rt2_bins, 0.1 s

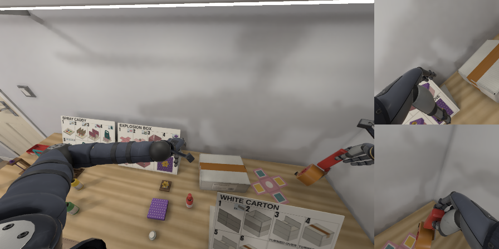R 626 -514 1133, 32 24 -92, 59 -80 0, 15, tips 8 31 124, 23 59 125, 5 63 127, -12 52 121, -27 55 109. L 507 164 1058, 17 0 -99, -98 6 -17, 96, tips 15 12 123, 21 -106 124, 4 -106 126, -13 -107 122, -28 -105 102. Base. Camera 133 23 1569, 75 21 -63, 27 -96 0

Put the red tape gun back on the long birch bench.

0 127 126 117 128 128 128 253 129 128 128 128 128 128 128 128 128 128 128 128 128 128 128 128 128 128 128 128 128 0 128 128 128 128 128 128 128 128 128 128 128 128 128 128 128 128 128 128
